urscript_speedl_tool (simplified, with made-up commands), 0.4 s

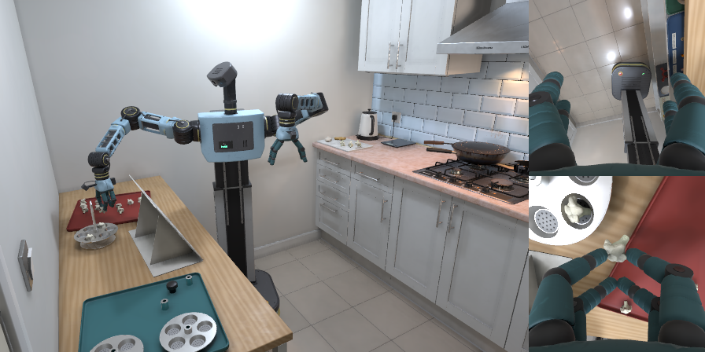R -732 648 1496, -1 100 1, -71 -1 71, 18, tips 19 -17 131, 19 17 131, -19 8 128, -19 -7 128. L 81 403 1348, 0 100 0, -98 0 -20, 112, tips 19 66 131, 19 -66 131, -19 -66 131, -19 66 131. Base. Camera 760, -1 33 94, 100 3 0

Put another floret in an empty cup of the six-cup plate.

right: speedl(in_tool([0.014, -0.200, 0.010, 0.00, -0.01, 1.40]), a=5)
right: rq_move(246)
right: set_thumb([0.000, 0.000, 0.000])
right: set_index([0.000, 0.000, 0.000])
right: set_middle([0.000, 0.000, 0.000])
right: set_ring([0.000, 0.000, 0.000])
left: speedl(in_tool([0.000, 0.000, 0.000, 0.00, 0.00, 0.00]), a=5)
left: rq_move(0)
left: set_thumb([0.000, 0.000, 0.000])
left: set_index([0.000, 0.000, 0.000])
left: set_middle([0.000, 0.000, 0.000])
left: set_ring([0.000, 0.000, 0.000])
set_base([0.000, 0.000, 0.000])
